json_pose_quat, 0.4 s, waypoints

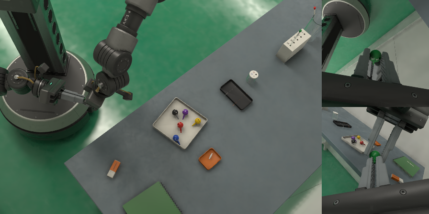R 420 373 139, 16 98 -9, 77 -7 63, 5. L 423 404 146, -8 -43 -90, 96 -28 5, 22. Camera 928 605 1246, -42 3 -91, -7 100 7
{"right": {"position": [0.420, 0.373, 0.139], "rotation": [0.239, -0.371, -0.638, -0.632], "gripper": 0.005}, "left": {"position": [0.423, 0.404, 0.146], "rotation": [0.155, 0.782, 0.582, -0.163], "gripper": 0.022}}

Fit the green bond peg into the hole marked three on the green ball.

{"right": {"position": [0.421, 0.374, 0.139], "gripper": 0.001}, "left": {"position": [0.423, 0.404, 0.147], "rotation": [0.156, 0.780, 0.583, -0.164], "gripper": 0.035}}
